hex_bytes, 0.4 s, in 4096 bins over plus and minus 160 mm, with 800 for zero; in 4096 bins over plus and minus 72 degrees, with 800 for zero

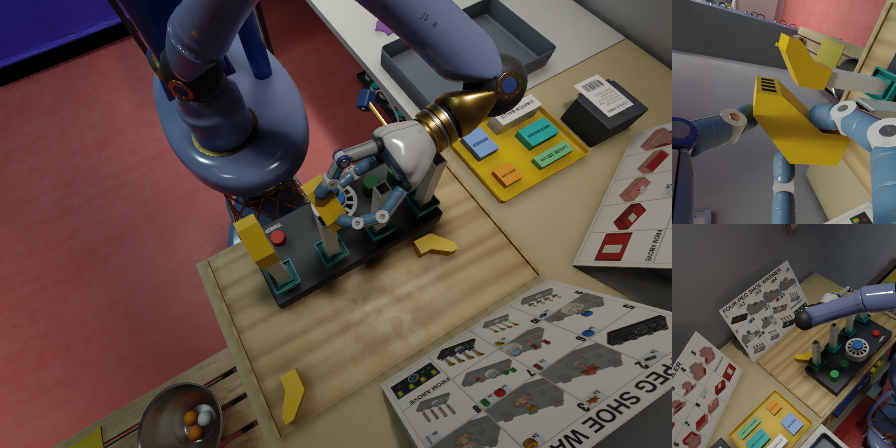R -27 406 209, -83 32 -47, 39 92 -8, 42, tips 0 -29 146, 26 15 146, -24 14 146. Base. Camera 726, -6 92 40, 100 6 0

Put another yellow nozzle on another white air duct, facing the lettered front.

8FE86686686B7E480DD2080080F7F48187EA80D7F07E07F9800800800
